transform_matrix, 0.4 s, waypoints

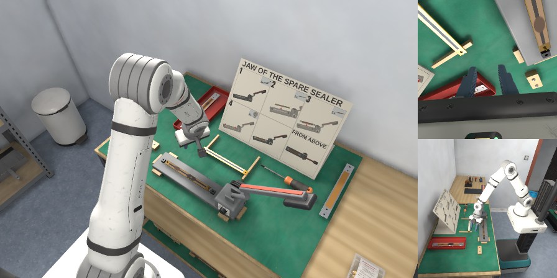R 561 171 84, 19 29 -94, -85 52 -1, 35. Base. Camera 31 -288 978, 51 36 -78, 55 -84 -3
matrix: -0.487 -0.853 0.189 0.561 -0.802 0.522 0.289 0.171 -0.345 -0.011 -0.939 0.084; gripper: 0.035
base: 0.000 0.000 0.000

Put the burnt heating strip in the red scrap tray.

matrix: -0.051 -0.998 0.022 0.459 -0.938 0.055 0.342 0.122 -0.343 -0.003 -0.939 0.073
